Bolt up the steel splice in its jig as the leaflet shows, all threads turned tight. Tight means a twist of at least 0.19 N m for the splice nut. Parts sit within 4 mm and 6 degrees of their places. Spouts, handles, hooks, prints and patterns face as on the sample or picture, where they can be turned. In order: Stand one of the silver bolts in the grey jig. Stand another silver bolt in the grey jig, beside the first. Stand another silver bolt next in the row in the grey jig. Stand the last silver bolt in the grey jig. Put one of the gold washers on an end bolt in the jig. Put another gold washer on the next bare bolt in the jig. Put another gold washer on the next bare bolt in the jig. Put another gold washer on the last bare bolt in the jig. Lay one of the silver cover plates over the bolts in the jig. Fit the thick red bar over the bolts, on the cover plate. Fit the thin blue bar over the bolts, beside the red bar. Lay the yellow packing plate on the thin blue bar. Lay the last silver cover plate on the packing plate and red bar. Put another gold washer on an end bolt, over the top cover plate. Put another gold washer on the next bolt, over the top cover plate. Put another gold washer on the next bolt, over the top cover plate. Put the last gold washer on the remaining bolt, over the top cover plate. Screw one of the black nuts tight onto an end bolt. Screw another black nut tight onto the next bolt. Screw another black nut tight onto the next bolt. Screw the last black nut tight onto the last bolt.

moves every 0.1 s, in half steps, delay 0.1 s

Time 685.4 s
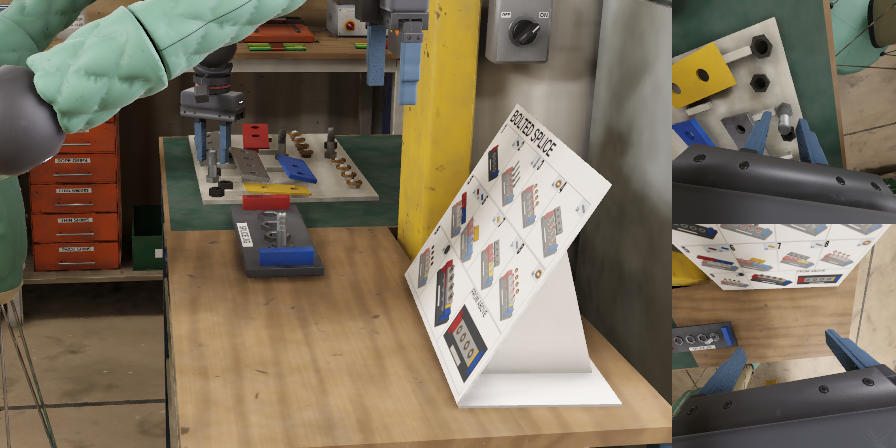C517 R517563585500600500528500404110e412564544 L446632758500600500406500535036e393528863

hold
L498498502
L498498502500500500464
hold
hold
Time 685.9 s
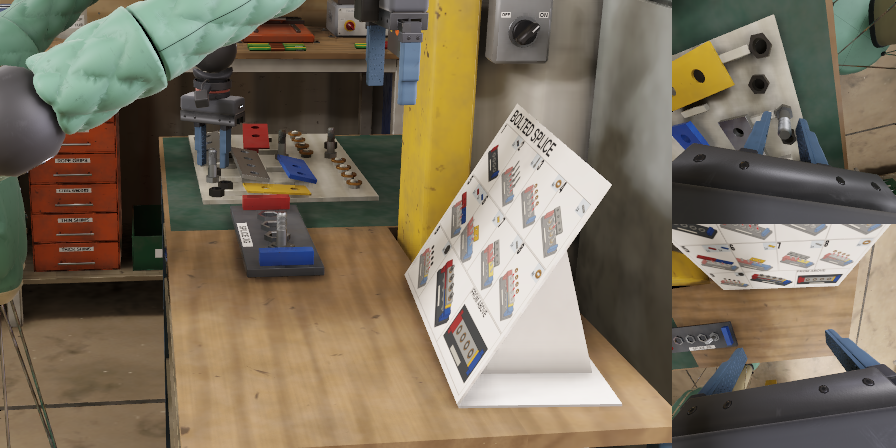C517 R517563585500600500528500404110e412564544 L446633758500600500406500535032e394529863

hold
hold
hold
L496470502
L498438500
L502414492500498500500e482474490
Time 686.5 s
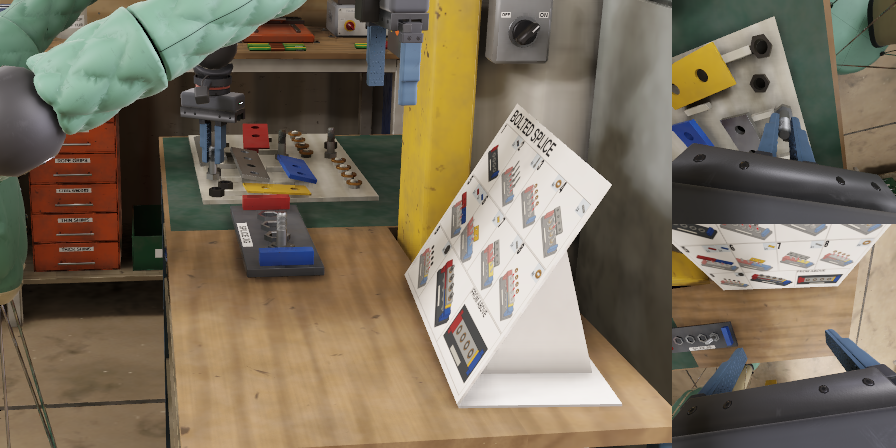C517 R517563585500600500528500404110e412564544 L446630758500600500406500535015e393529863

L506410478500494500500e492466474
L519434444500488500500e525464444
L532468413500482500500e560468413
L540492393500480500500e578472393
L540498393500480500500e572478393
